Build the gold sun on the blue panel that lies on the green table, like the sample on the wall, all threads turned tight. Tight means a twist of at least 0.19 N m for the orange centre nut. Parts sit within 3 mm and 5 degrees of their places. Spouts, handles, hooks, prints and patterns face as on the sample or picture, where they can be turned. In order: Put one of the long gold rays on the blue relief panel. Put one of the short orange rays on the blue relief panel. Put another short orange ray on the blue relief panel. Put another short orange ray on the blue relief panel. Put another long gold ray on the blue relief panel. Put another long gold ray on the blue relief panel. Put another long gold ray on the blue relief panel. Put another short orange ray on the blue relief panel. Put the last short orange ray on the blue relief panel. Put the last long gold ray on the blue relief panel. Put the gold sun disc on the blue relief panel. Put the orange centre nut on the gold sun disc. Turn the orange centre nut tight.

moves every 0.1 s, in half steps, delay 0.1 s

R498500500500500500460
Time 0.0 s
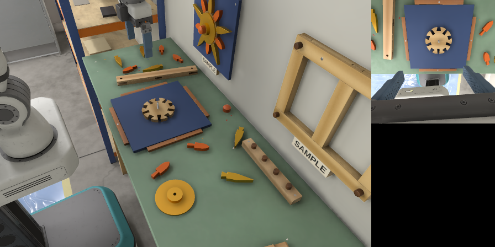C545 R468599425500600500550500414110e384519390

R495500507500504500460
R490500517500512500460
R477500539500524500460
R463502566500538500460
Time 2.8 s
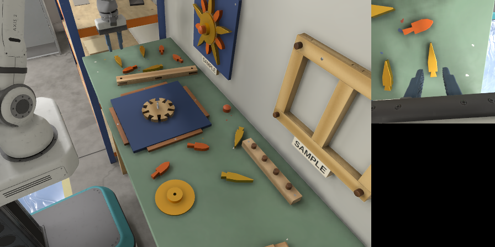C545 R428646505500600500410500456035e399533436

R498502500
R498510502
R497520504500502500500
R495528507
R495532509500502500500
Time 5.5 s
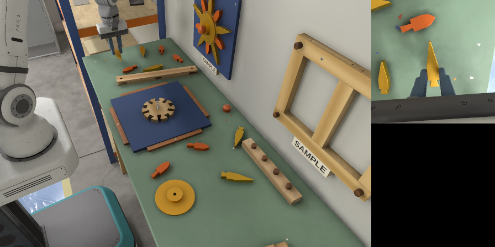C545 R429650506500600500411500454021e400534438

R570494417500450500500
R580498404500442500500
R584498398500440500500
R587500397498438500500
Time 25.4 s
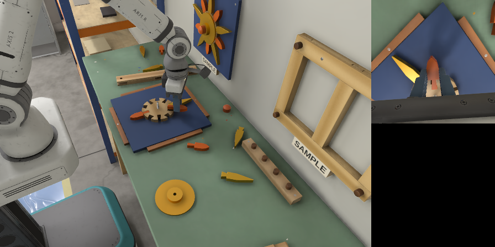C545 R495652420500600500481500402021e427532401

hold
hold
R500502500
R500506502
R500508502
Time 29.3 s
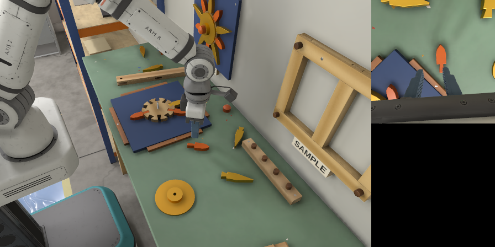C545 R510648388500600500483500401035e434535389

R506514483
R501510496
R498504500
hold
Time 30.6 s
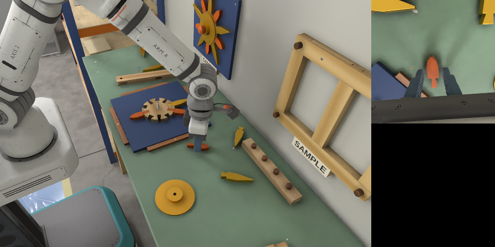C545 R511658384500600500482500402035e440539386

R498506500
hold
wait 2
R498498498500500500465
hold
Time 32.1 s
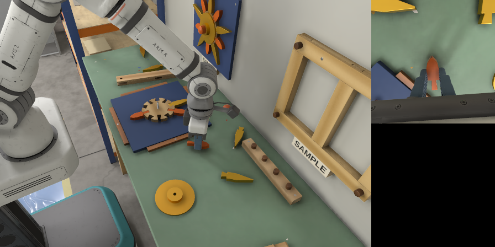C545 R511656384500600500481500402021e439538387

R467464520500536500500
R453482534500554500500
R440492542500568500500
R431496547500578500500
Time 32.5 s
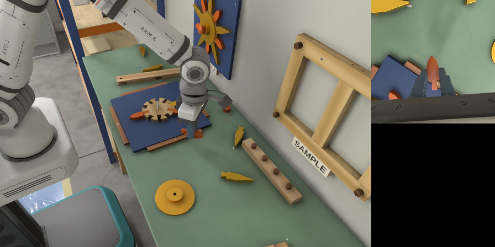C545 R505648389500600500458500409021e431533389

R429498549500580500500
R429500549500580500500
R431500547500578500500
R440504542500570500500
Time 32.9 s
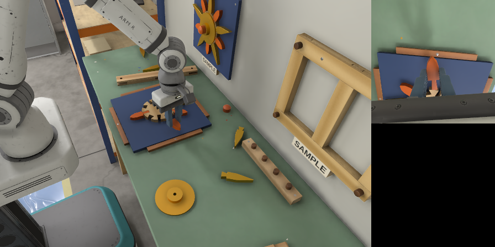C545 R491648399500600500415500447021e421528392

R453514532500554500500
R469520520500534500500
R485518508502516500500
R494512501502506500500
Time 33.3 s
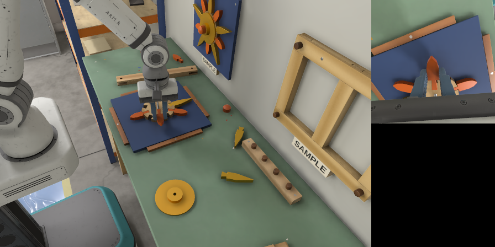C545 R481650406500600499401500485021e416526395

hold
hold
hold
R500502498
R501506496
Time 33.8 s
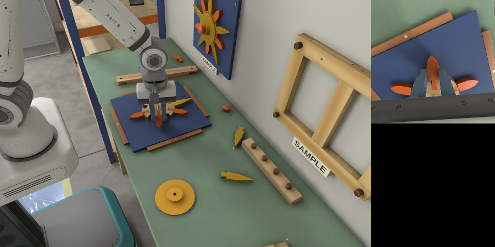C545 R480652407500600500401500487021e416526395

R501508496
R498508498
R498506500
R500504500
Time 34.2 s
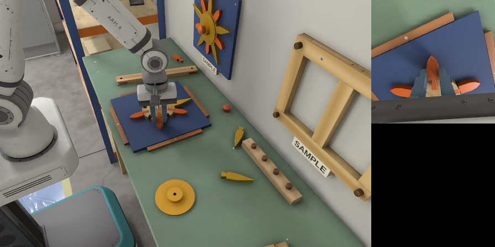C545 R480653406500600500401500487021e418527395

R498502498
R496502497
R496502499
R498504500
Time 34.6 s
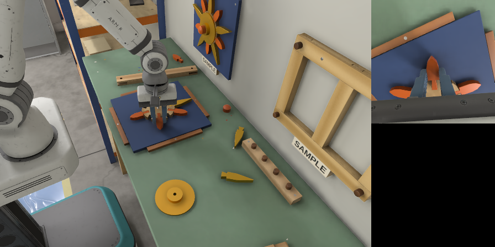C545 R480654406500600500401500487021e418527395

R498508500
R498512500
R498512500
R498508500
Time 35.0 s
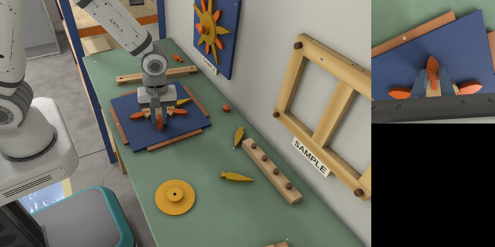C545 R480656406500600500401500487021e420528396

R498504500
hold
hold
R498502500498500500514
hold
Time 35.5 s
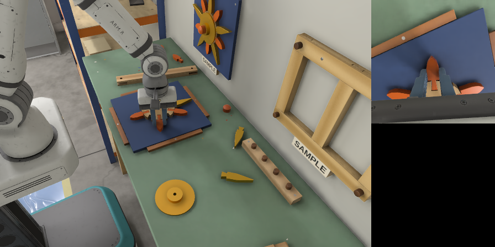C545 R480657406500600500401500487021e420528396

R498502500500500500500
hold
hold
hold
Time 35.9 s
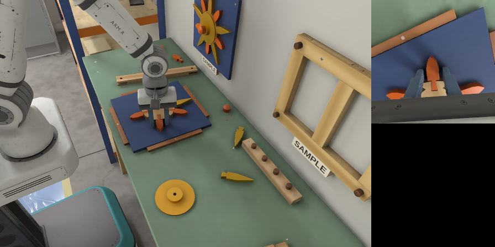C545 R480657407500600500401500487035e420528396

R500494498
R498482498
R497464504
R496444514
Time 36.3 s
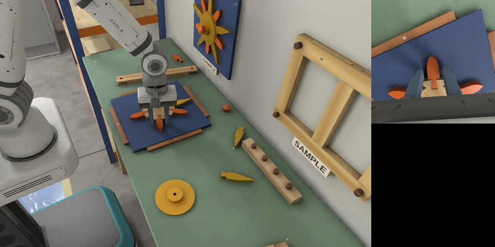C545 R480655406500600500401500487035e419527396

R492442531
R484456556500498500500
R479476584500496500500
R473490607500496500500
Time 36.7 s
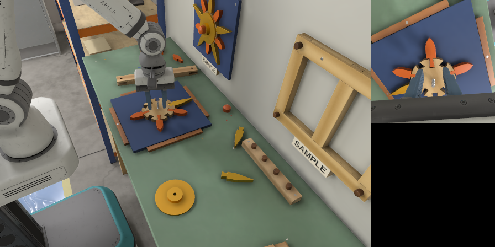C545 R478644416500600500401500487035e411524396

R469498621500496500500
R469500627
R469500627502496500500
R469500627502496500500
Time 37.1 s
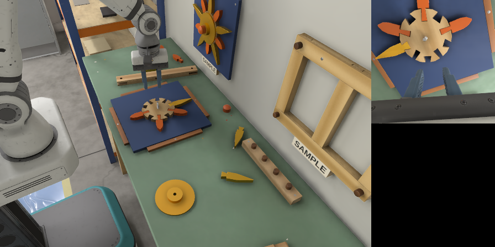C545 R472644441500600499401500484035e410525405

R468502629502496500500
R468502629502496500500
R468502629502496500500
R469500627500496500500
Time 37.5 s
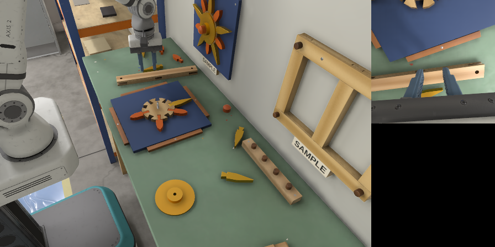C545 R466644469500600500402500481035e411528416

R470502629500496500500
R470502629502496500500
R469502627
R469500627502496500500
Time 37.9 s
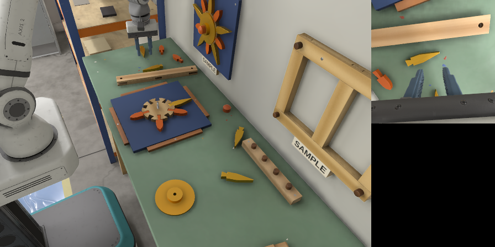C545 R459644496500600499402500478035e412534431

R469504623
R473508613502496500500
R477516592
R483526566
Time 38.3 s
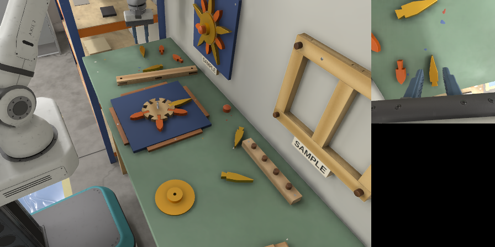C545 R453645521500600499403500476035e412544446

R491530539
R496524516
R498514502
R498504500500498500500
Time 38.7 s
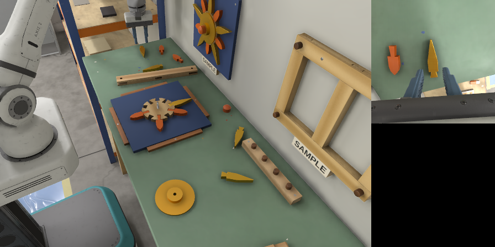C545 R452650529500600500403500476035e413551454

hold
hold
hold
R498508498
R498518498500502500500
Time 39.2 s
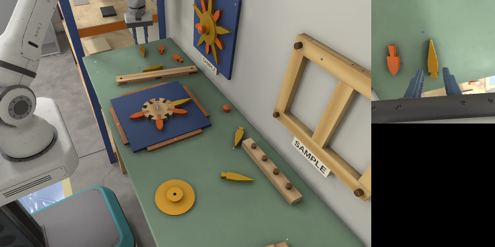C545 R452651529500600500403500475035e413551454

R498526498
R498526498500502500500
R498526498
R498522498
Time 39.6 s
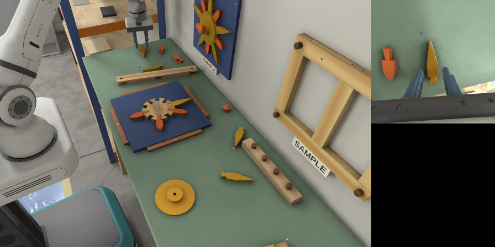C545 R452656528499600500403499476035e414553456

R498518498
R498510500
R498504500
hold
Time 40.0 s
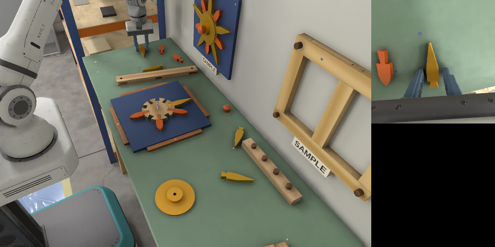C545 R451659528499600500403499476035e415554457

hold
R498500500500502498465
hold
R498500498500500500500
hold
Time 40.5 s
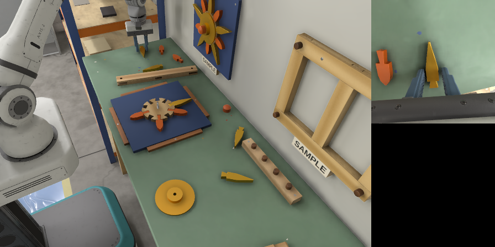C545 R451660529500600500403500477027e414554457

hold
hold
R498492500
R498482500
R500462498
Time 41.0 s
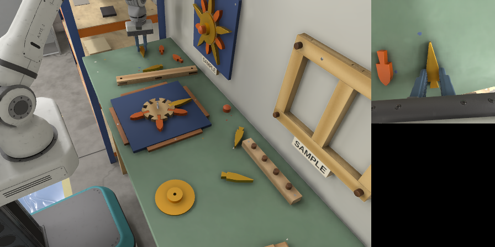C545 R451659528500600500403500477021e415554457

R501440496
R502430482500504500500
R503438460500508500500
R508458428500512500500
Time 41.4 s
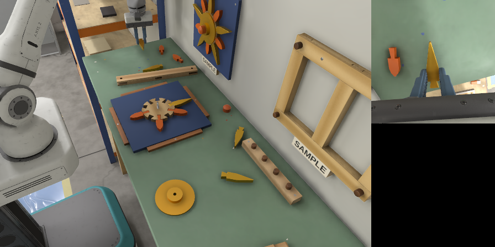C545 R452648527500600500403500478021e413549453

R514478397500518500500
R517492375500522500500
R518498365500524500500
R519498359498524500500
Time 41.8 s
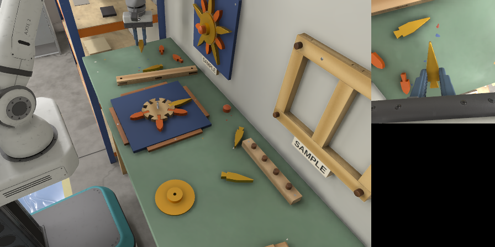C545 R455643507500600500401500490021e411538438

R521498360498524500500
R521498360498524500500
R519500359498524500500
R519500359498524500500
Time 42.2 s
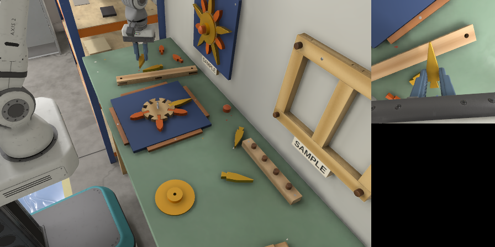C545 R459643478500600500400500508021e409529421

R519498359500526500500
R521498360500526500500
R521498358498524500500
R521500360498524500500
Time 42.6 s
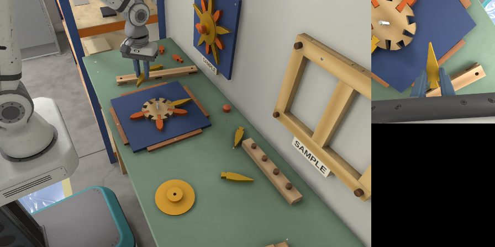C545 R464643448499600501404499526021e405524406

R521500362498524500500
R519504373498522500500
R516512393498518500500
R510526425498512500500
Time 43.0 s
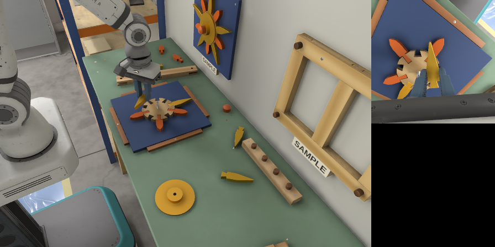C545 R468643419499600501410499543021e403522396

R506536456498506500500
R505536480
R501526492498502500500
R498514498
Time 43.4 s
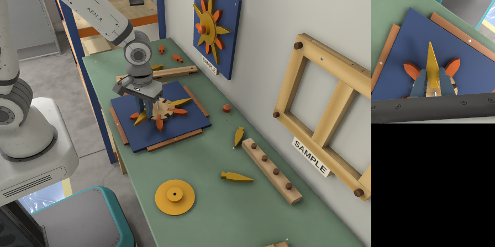C545 R470650408499600500412499548021e408523395

R498506500500500498500
hold
hold
hold
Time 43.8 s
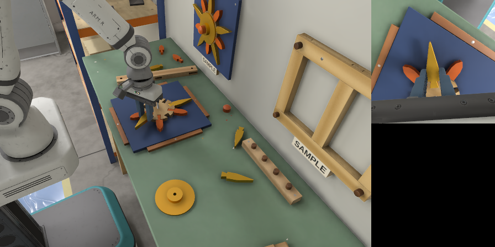C545 R470652408500600500412500548021e409524395

R500502498
R500506498500498500500
R498508498
R498508500
hold
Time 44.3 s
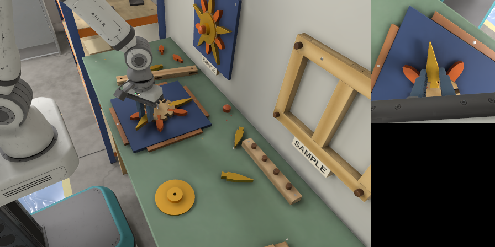C545 R470653408500600500412500548021e410524395

R500504498
R498502498
R496502499
R496502499
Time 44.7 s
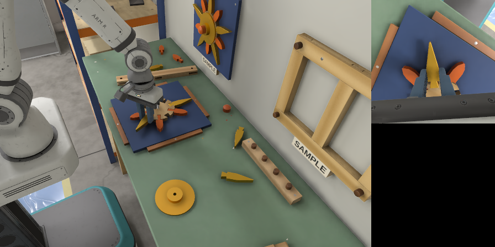C545 R470654408500600500412500548021e411524395

R498504500
R500508500
R498512500
R498512500
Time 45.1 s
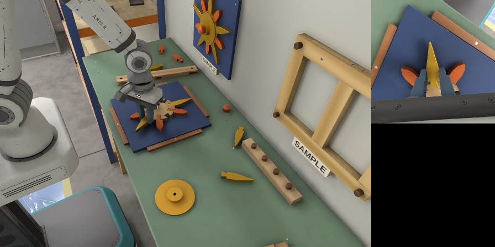C545 R470655408500600500412500548021e412525396

R498508498
R498504500
hold
hold
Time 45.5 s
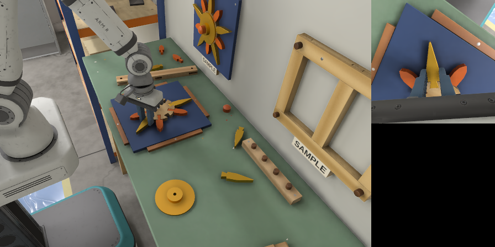C545 R470657408500600500412500548021e413525396

hold
R498500498500500500514
hold
hold
hold
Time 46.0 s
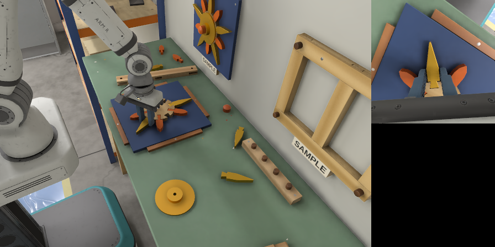C545 R470657408500600500412500548030e414525396

hold
hold
R498492500
R498482500
R504468499
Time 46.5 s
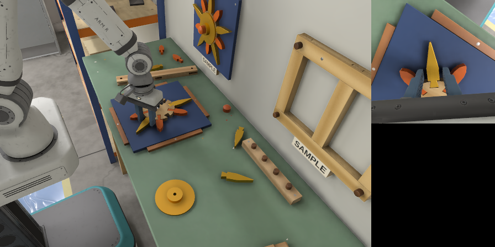C545 R470656408500600500412500548035e413525396

R515456496
R535460493504498499500
R562476488507496495500
R591492482507496493500
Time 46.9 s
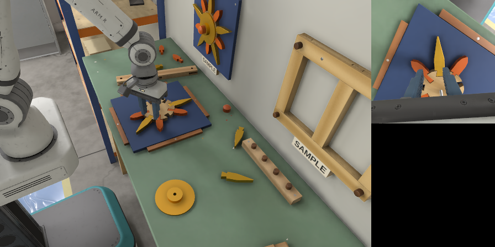C545 R475648407501600502412500547035e409524394

R614498477509496493500
R627500475511494491500
R633502474511494491500
R632502476512494489500
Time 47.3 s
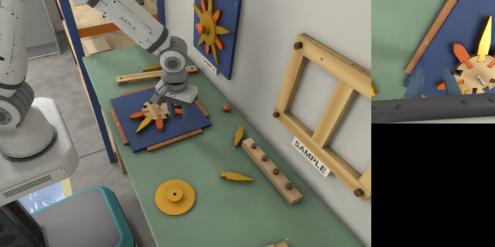C545 R500648403506599509410501543035e423529392

R632502476512494489500
R629500475511494491500
R624500476509494491500
R606502480509496491500
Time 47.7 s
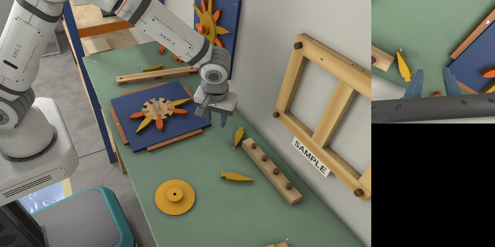C545 R528648397511598517408503540035e440540388

R577504484507496493500
R546506490
R521510497502500498500
R506510499
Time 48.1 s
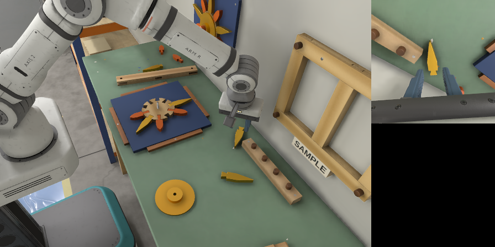C545 R543649395514597522407505537035e452549385

R500504498500500498500
R498500500
hold
hold
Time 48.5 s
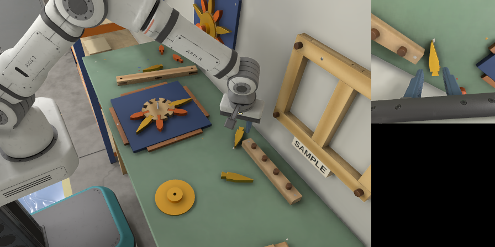C545 R543650395514597522407505537035e452550385

R500508502
R501518506
R503524510500502500500
R502526512
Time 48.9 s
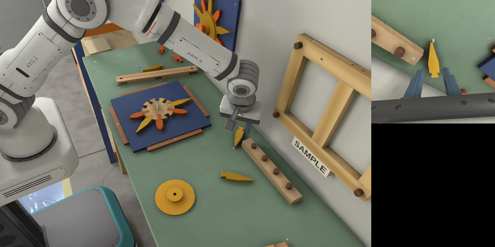C545 R544653396514597522407505538035e453551386

R499526508
R497524504
R498516500
R498510500
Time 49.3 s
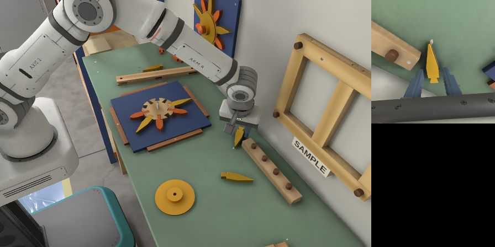C545 R544658397514597522408505538035e455553386

hold
hold
hold
R500498500500500500465
hold
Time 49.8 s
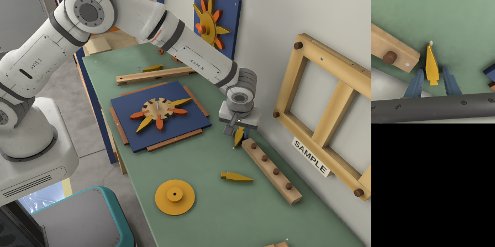C545 R544659397514597522408505538035e456554386

R498500500
hold
hold
hold
R496494497
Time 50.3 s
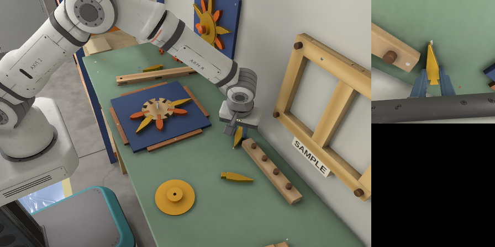C545 R544659397514597522408505538021e456554387

R494482497
R492464497500498500500
R488448500500496500500
R475450505500486500500
